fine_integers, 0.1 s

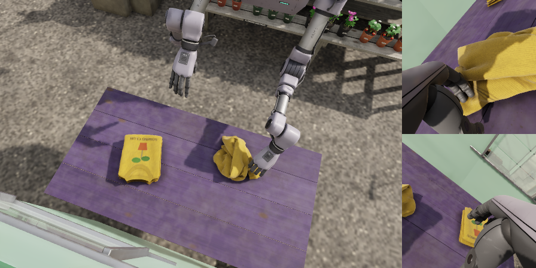R 478 -202 310, 0 0 -100, 100 0 0, 96, tips 15 -12 123, 26 105 124, 5 106 125, -16 106 122, -40 102 103. L 607 168 27, 0 0 -100, -87 50 0, 44, tips 15 -17 124, 23 -76 125, 5 -76 125, -13 -77 122, -34 -77 110. Base. Camera 1029 30 1138, -39 -13 -91, -33 94 1
47831,-20217,31049,22203,22222,30,9600,1502,-1202,12307,2591,10540,12445,500,10631,12533,-1610,10616,12175,-3972,10201,10319,60695,16824,2672,15756,-27176,45,4351,1536,-1746,12398,2311,-7608,12542,500,-7585,12508,-1342,-7659,12175,-3437,-7713,10955,0,0,0

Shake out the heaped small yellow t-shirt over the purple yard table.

47831,-20218,31052,22203,22222,30,9600,1499,-1201,12307,2591,10539,12445,500,10631,12533,-1610,10615,12175,-3972,10200,10320,60695,16824,2372,15756,-27172,44,4377,1546,-1730,12399,2278,-7632,12543,500,-7604,12513,-1390,-7689,12172,-3421,-7733,10953,2,11,0
